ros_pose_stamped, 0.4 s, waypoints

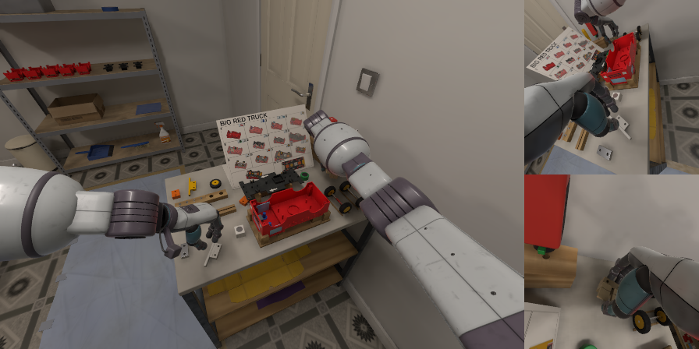R 939 -299 57, 0 4 -100, -7 -100 -4, 49, tips 22 22 153, 34 92 155, 9 92 154. L 526 166 121, 0 -1 -100, -83 55 0, 13, tips 22 -41 153, 33 -74 155, 9 -75 154. Base. Camera 196 2 661, 75 2 -66, 2 -100 0
right_pose: {position: {x: 0.9385, y: -0.2988, z: 0.0568}, orientation: {x: -0.999, y: 0.033, z: 0.001, w: 0.021}}
right_gripper: {position: 0.0494}
right_thumb: {thumb_x: 0.0216, thumb_y: 0.0222, thumb_z: 0.1533}
right_index: {index_x: 0.0337, index_y: 0.0919, index_z: 0.1547}
right_middle: {middle_x: 0.0091, middle_y: 0.0920, middle_z: 0.1543}
left_pose: {position: {x: 0.5265, y: 0.1664, z: 0.1211}, orientation: {x: 0.472, y: -0.881, z: 0.003, w: 0.002}}
left_gripper: {position: 0.0133}
left_thumb: {thumb_x: 0.0217, thumb_y: -0.0412, thumb_z: 0.1529}
left_index: {index_x: 0.0334, index_y: -0.0745, index_z: 0.1547}
left_middle: {middle_x: 0.0088, middle_y: -0.0752, middle_z: 0.1541}
base: {forward: 0.0000, left: 0.0000, turn_left: 0.000}

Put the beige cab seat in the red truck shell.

right_pose: {position: {x: 0.8913, y: -0.2515, z: 0.1270}, orientation: {x: -1.000, y: -0.015, z: 0.002, w: 0.022}}
right_gripper: {position: 0.0349}
right_thumb: {thumb_x: 0.0225, thumb_y: 0.0395, thumb_z: 0.1505}
right_index: {index_x: 0.0328, index_y: 0.0823, index_z: 0.1529}
right_middle: {middle_x: 0.0088, middle_y: 0.0823, middle_z: 0.1517}
left_pose: {position: {x: 0.5261, y: 0.1664, z: 0.1209}, orientation: {x: 0.472, y: -0.881, z: 0.003, w: 0.002}}
left_gripper: {position: 0.0134}
left_thumb: {thumb_x: 0.0217, thumb_y: -0.0417, thumb_z: 0.1529}
base: {forward: -0.0002, left: -0.0001, turn_left: 0.000}
